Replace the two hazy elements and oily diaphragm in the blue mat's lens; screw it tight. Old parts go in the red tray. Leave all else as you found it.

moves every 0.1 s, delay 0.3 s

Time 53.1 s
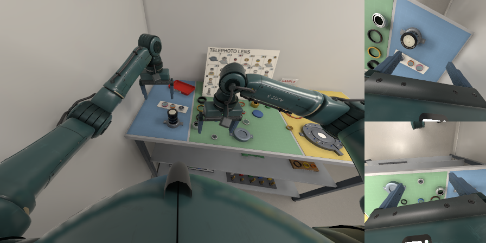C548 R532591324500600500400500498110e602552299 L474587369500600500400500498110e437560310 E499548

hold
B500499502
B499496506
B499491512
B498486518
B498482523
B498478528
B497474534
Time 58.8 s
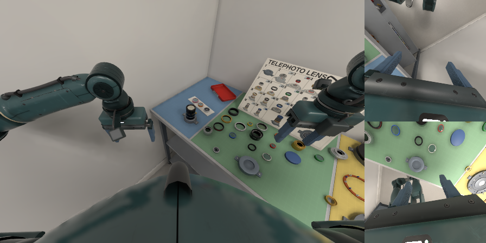C548 R582578301500600500599500487069e635539249 L461590309500600501400500497110e390550289 E499548

B524500546
B529500557
B533501565
B537501571
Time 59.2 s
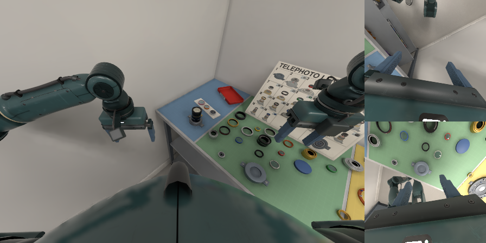C548 R576573305500600500599500488069e630534251 L455585311500600501400500495110e386545291 E499548

B539501575
B539501576
B537502574
B535501569
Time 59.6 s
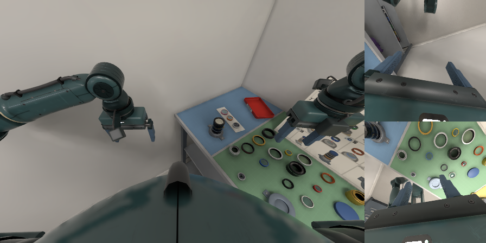C548 R577578310500600500599500490069e632539254 L456590315500600501400500494110e388550293 E499548

B531501562
B527500552
B521500541
B514500528
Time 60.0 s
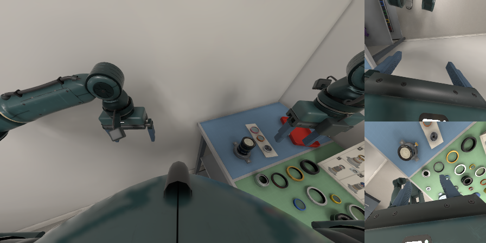C548 R578578302500600500599500488069e633539247 L457590310500600501400500496110e388550289 E499548

B507500514
hold
hold
hold
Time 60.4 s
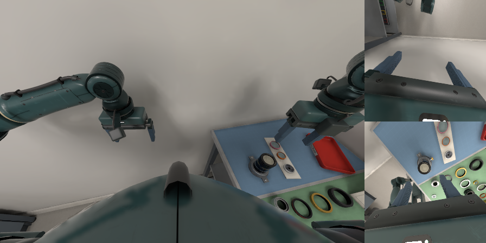C548 R582575305500600500599500485069e634536252 L461587315500600501400500498110e391547296 E499548

hold
hold
R500503500 L500503500
R500509500e500509500 L500509500e500509500
R500518500e500518500 L500518500e500518500
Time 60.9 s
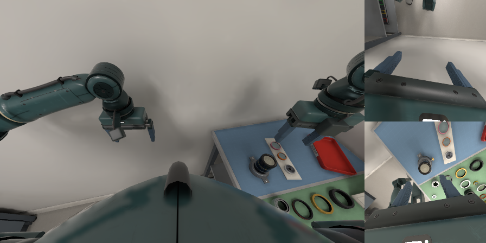C548 R582575305500600500599500485069e634536252 L462587315500600501400500499110e390547296 E499548

R500524500e500523500 L500524500e500523500
R500526500e500522499 L500526500e500524499
R500523500e500521499 L500523500e500522499
R500518500e500519500 L500518500e500519500
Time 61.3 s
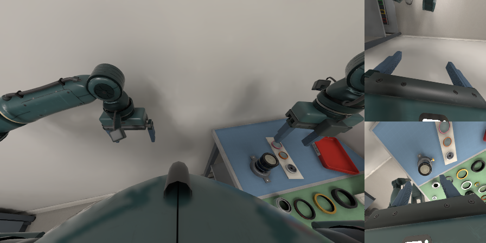C548 R581581300500600500599500485069e634542248 L461593311500600501400500499110e389553291 E499548

R500516500e500518501 L500515500e500517501
R500510500e500516501 L500510500e500513501
hold
L500500500
